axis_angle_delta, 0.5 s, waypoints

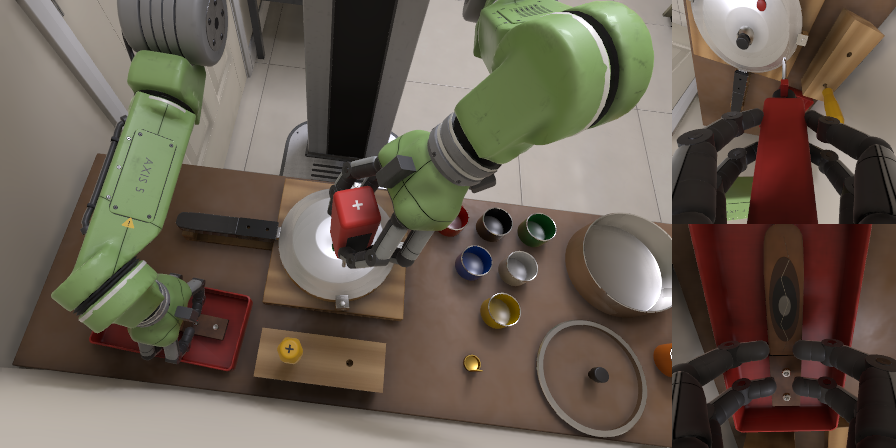R 645 -225 33, 0 0 -100, -100 7 0, 18, tips 18 -19 129, 18 15 129, -18 15 129, -18 -15 129. L 547 22 274, 17 -47 -87, 94 34 0, 35, tips 18 25 146, 18 -26 146, -18 -26 146, -18 25 146. Base. Camera 716 1 695, -38 0 -93, -12 99 4

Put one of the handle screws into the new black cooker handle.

right position: -0.2 0.0 -1.3; gripper: 1.6; thumb: 0.0 0.3 0.1; index: 0.0 0.1 0.2; middle: 0.0 0.2 0.2; ring: 0.0 -0.1 0.2
left position: 0.0 0.0 0.1; gripper: 2.1; thumb: 0.0 -2.5 -1.0; index: 0.1 3.7 -1.7; middle: 0.1 3.7 -1.7; ring: 0.1 -3.6 -1.6
base: 0.0 0.0 0.0
